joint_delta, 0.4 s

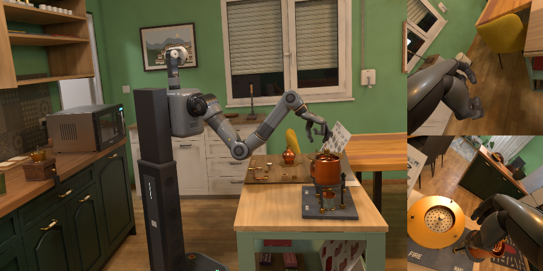R joints 6 34 61 108 10 -102 7, 274 -724 1076, 0 -3 -100, 47 -88 3, 37, tips 17 20 123, 26 73 125, 6 73 125, -13 40 67. L joints 10 38 10 126 39 -97 13, 521 351 1056, 0 0 -100, -100 9 0, 17, tips 17 -23 108, 26 -69 109, 6 -44 75, -13 -40 67. Torso joints 699. Base. Camera -1166 -1653 1464, 63 75 -20, 75 -65 -8

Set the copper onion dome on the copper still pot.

R512414385584438487577499t500500500i500500500m500500500r500500500 L499499500500500501500500t500501500i500500500m500500500r500500499 B500500500
